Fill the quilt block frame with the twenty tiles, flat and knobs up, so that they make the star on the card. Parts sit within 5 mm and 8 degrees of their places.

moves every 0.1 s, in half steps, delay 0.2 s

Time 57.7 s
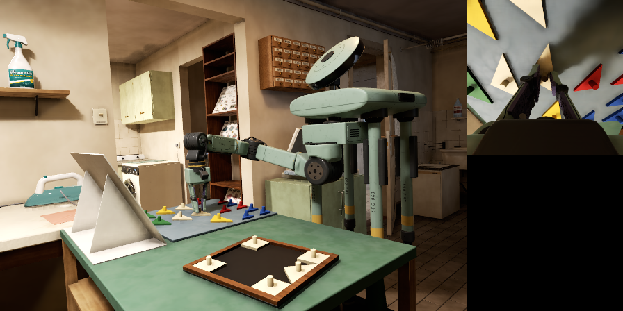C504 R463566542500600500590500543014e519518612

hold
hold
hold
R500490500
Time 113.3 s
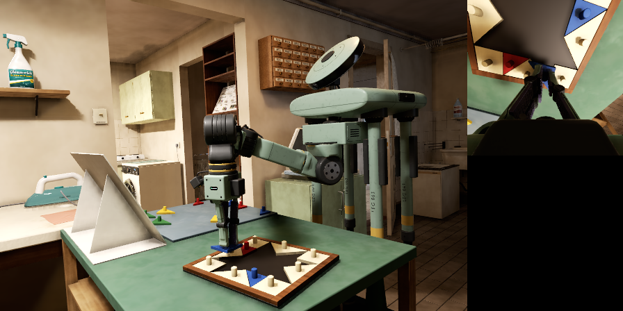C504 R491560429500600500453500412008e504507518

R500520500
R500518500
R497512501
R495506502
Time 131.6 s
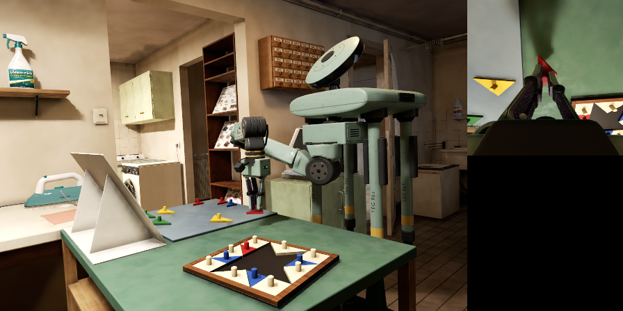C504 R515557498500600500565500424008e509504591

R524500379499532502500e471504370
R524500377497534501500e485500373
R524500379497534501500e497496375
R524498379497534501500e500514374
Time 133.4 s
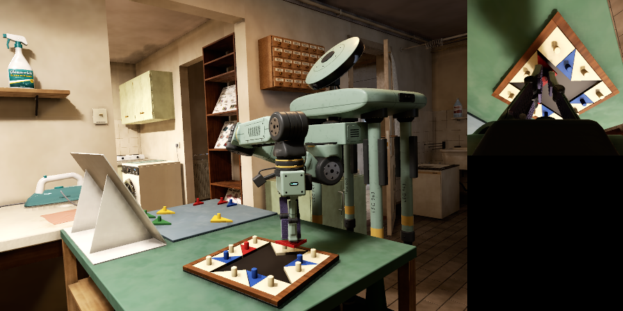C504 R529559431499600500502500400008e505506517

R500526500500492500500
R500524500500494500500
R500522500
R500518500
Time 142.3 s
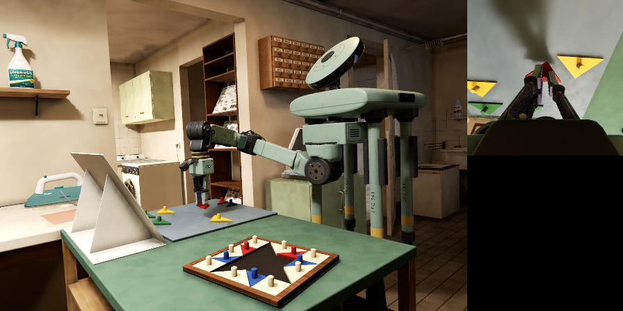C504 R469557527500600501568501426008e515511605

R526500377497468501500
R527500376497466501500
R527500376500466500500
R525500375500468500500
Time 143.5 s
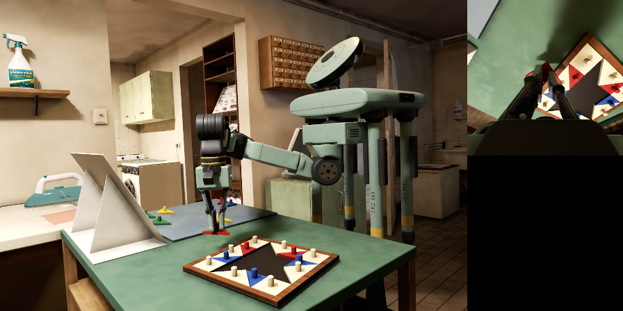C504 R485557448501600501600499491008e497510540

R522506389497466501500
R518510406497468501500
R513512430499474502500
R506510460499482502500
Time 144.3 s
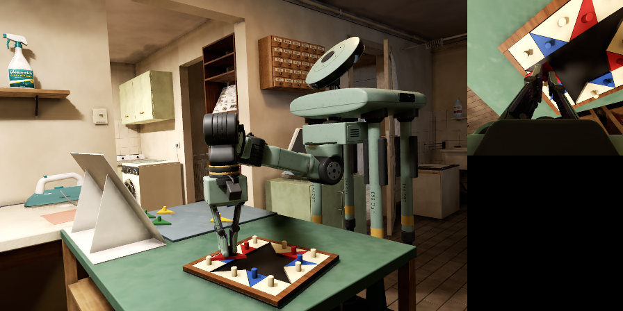C504 R492559416500600501597500526008e510514503

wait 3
R498510499500502500500
R498520499500504500500
R500526500
R500524500
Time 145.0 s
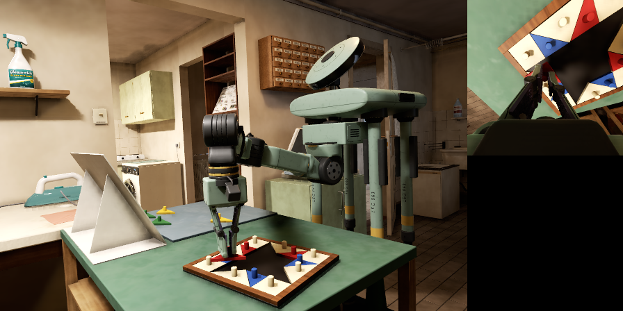C504 R492560416500600501597500525008e509515503

R500520500
R500516500
R496510499
R494508498
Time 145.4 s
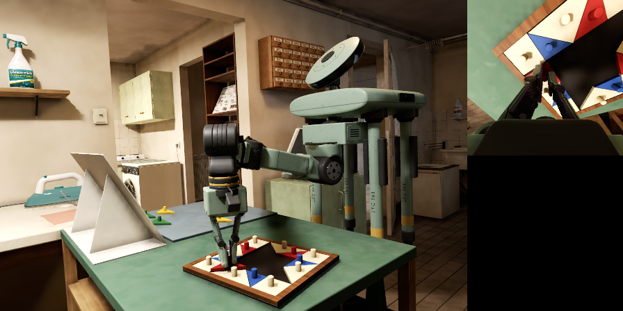C504 R492565416500600501597500524008e508517504

hold
R498502499
hold
hold
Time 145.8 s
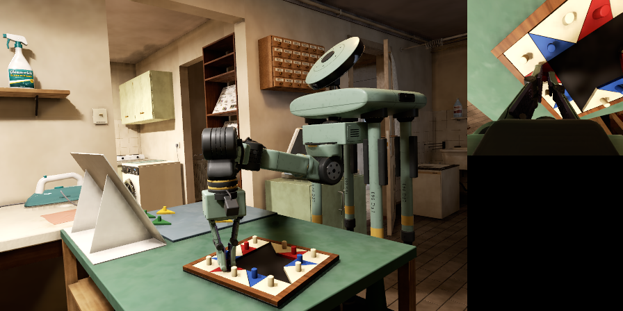C504 R491567416500600501597500524008e508518504

R500500500500502500515
hold
hold
hold
R500498500
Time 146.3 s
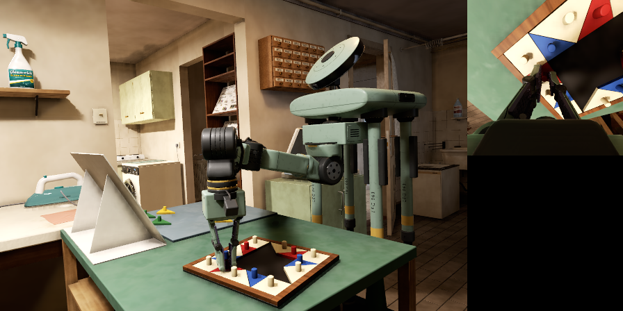C504 R491567416500600501597500523017e508518504

R500482500
R500466500
R501462509500496500500
R500470523500494500500
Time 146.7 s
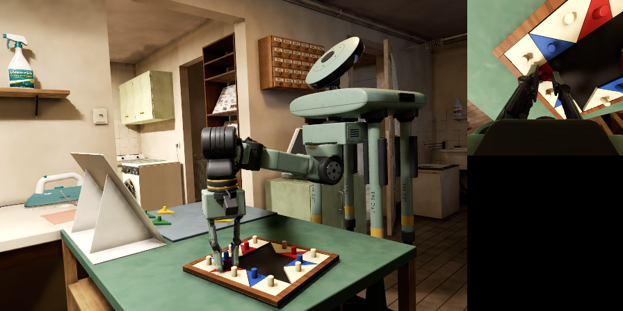C504 R491565416500600501597500523024e508517503

R500482547500494500500
R500488570500492500500
R499494596500490500500
R500496615500490500500
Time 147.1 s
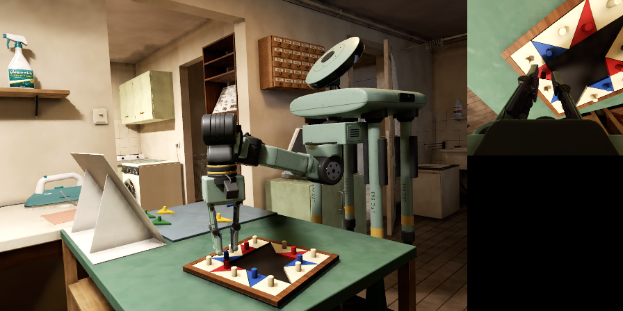C504 R491559421500600500597500526024e506514509

R500498626501492498500e462502627
R500500626501492498500
R500502626501490496500
R500500626503490497500
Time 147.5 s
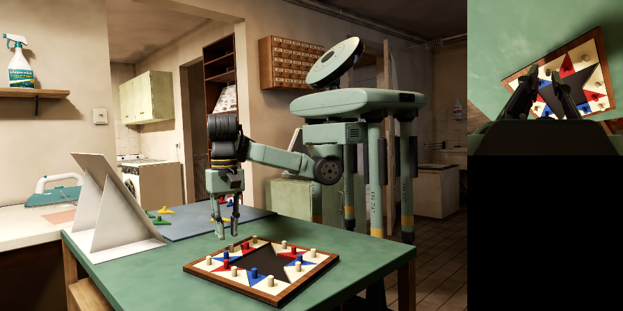C504 R491558443499600499595501532024e498512533

R500500626503492499500
R502500629501492498500
R501500624501490498500
R499500623503490499500e530498615
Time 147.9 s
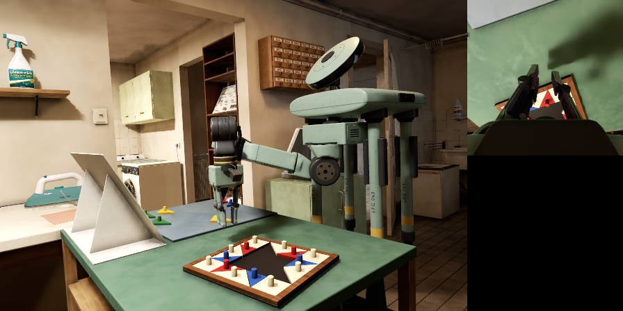C504 R491558470499600499592501539024e496513559

R500500626503490499500e544486618
R500500626503492499500e551494617
R501500624501492498500e553514609
R499502623501490496500e567500606
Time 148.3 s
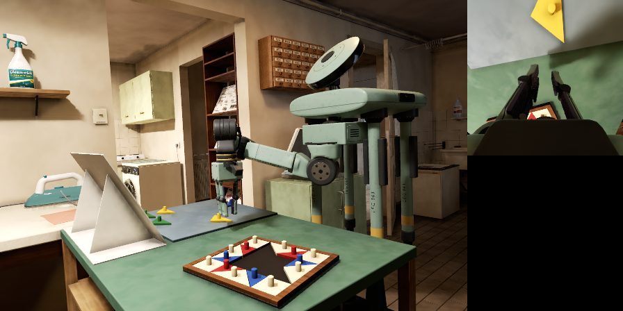C504 R491558496499600499589501545024e502513585

R500500626503490499500e580490602
R500500626503492499500e582504596
R500500621501492498500e590498586
R500500621501490498500e597494578
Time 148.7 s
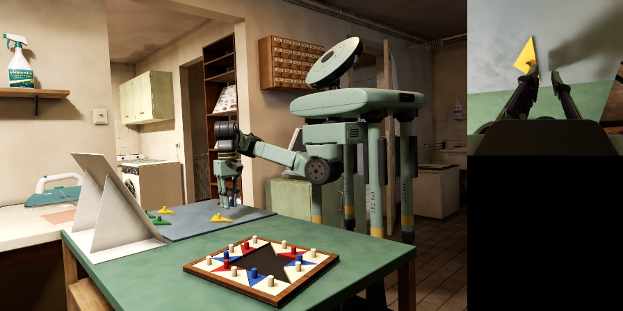C504 R492558526499600500586501551024e521514613

R500500626503490499500e601496572
R502500622500492500500e602496559
R500504615500492500500e593504549
R501506603503492499500e573516538
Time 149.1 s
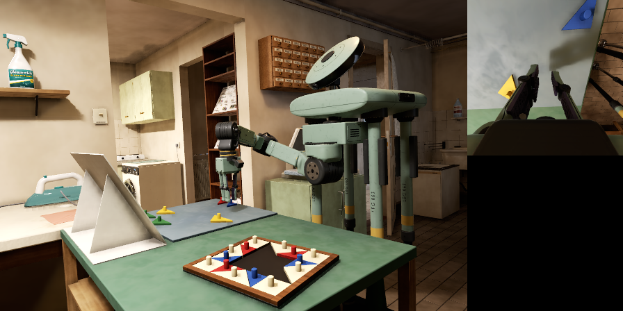C504 R492558549500600499583501556024e537514626

R499512583503492499500e559506524
R499512559502494501500e550490514
R500506528502496501500e526486505
Re508490501
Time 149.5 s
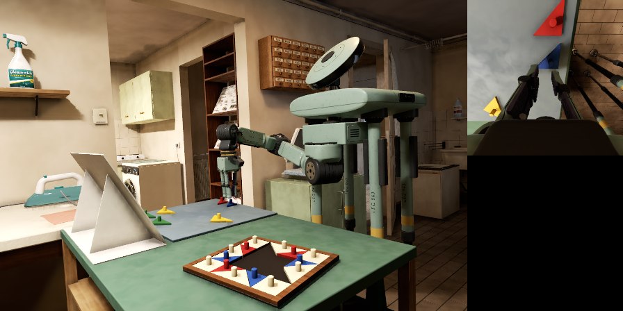C504 R492559570500600499579500561024e554516634

R498500499
hold
hold
R500500500
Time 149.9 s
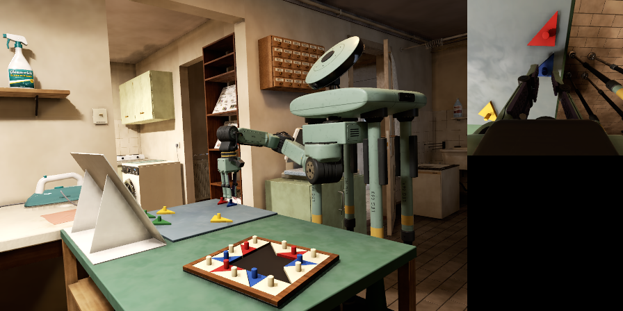C504 R492560574500600500578500563024e558513635

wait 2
R500514500
R500528500
R500530500
R500522500
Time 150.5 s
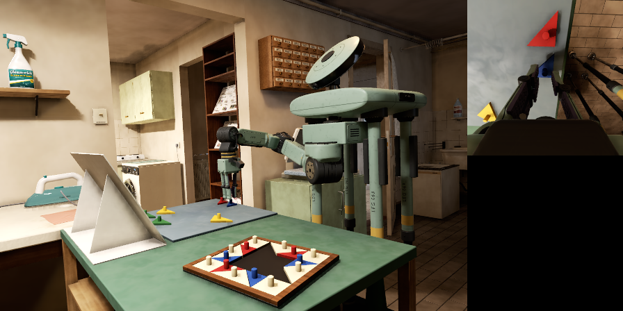C504 R492562574500600500578500563024e558514635

hold
R500504500
hold
hold
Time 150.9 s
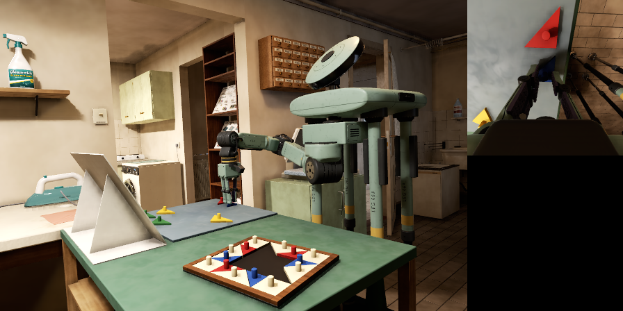C504 R492566574500600500578500563024e557516635

R500500500500500500476
hold
hold
hold
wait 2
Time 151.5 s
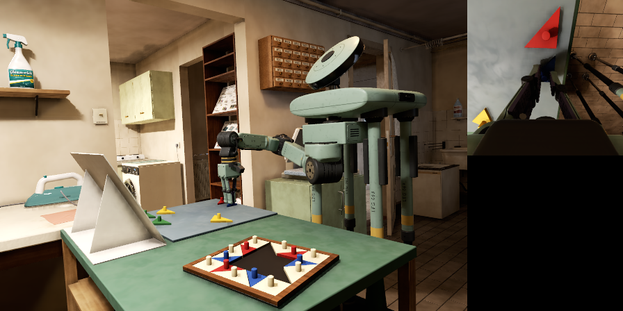C504 R492566574500600500578500563012e558516635

hold
hold
R500496500
R500480500
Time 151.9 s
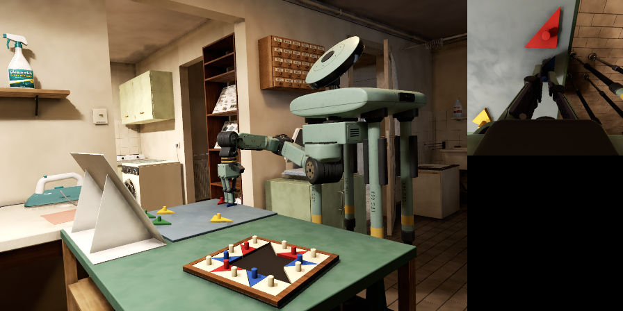C504 R492566574500600500578500563009e558516635

R501464498500502500500
R502462490500510500500
R504470478500520500500
R508478454500536500500
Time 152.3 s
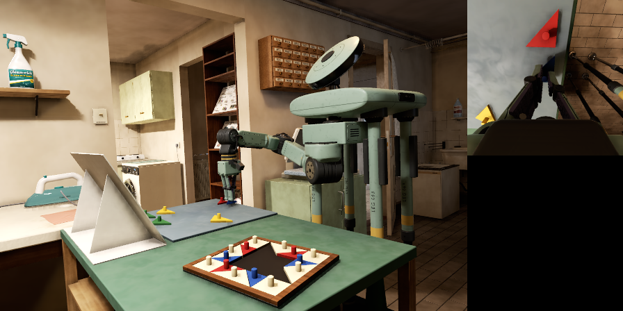C504 R492562574500600500578500562008e558514635

R513486430500552500500
R518494406498566499500e452466467
R521498386498574499500e427486462
R522500376498578499500e409496452
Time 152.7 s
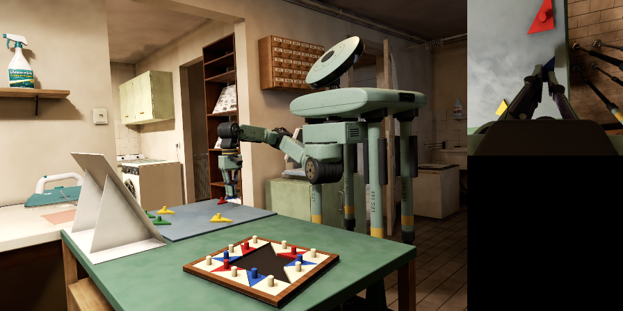C504 R494557565500600500591500540008e554507631

R522500378498578499500e406496442
R522500378497578501500e405498433
R522500376499580502500e402502423
R523500374500580500500e403504411
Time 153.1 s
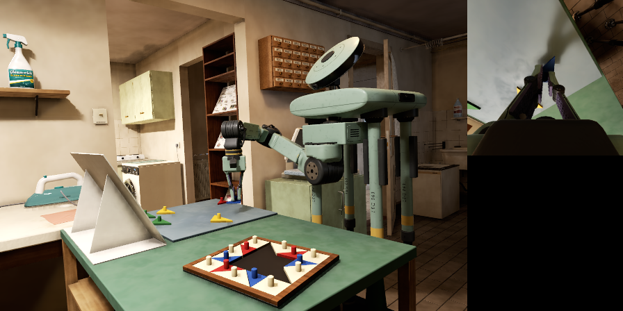C504 R498557540500600500599500486008e537504621

R522500376498580499500e410506403
R522500378497580501500e419506396
R522500376497580501500e429502386
R522500378497578501500e439504382
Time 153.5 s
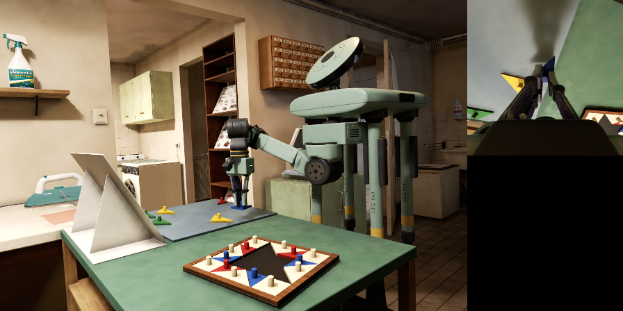C504 R503557510500600501570500429008e512504596

R521500380498578499500e453500380
R520500375498580499500e460504372
R522500378499578502500e474498375
R522500378499578502500e482506376
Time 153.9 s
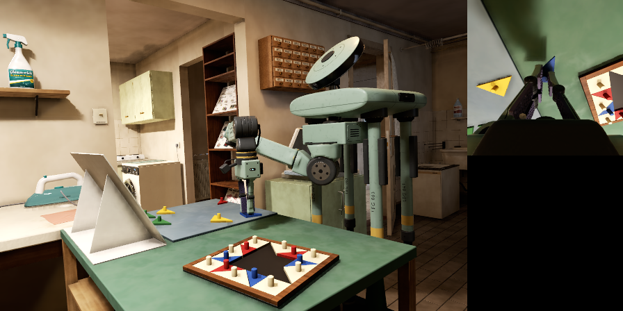C504 R508557487500600500528500404008e503504577

R522500378497578501500e496496379
R519504385497574501500e501506387
R517506397497566501500e504516397
R512512421497550501500e506516421
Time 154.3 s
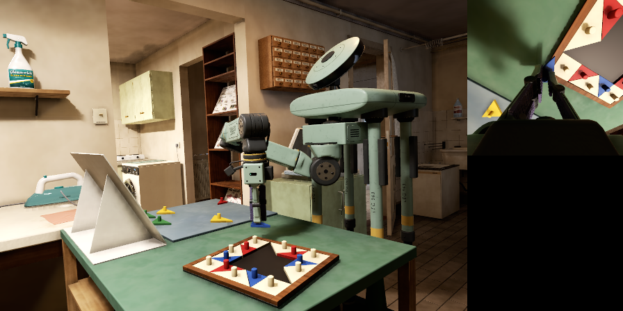C504 R512557461500600501471501404008e499504550

R507512445497534501500
R502506471497518501500
R499502491
R497500501500502500500
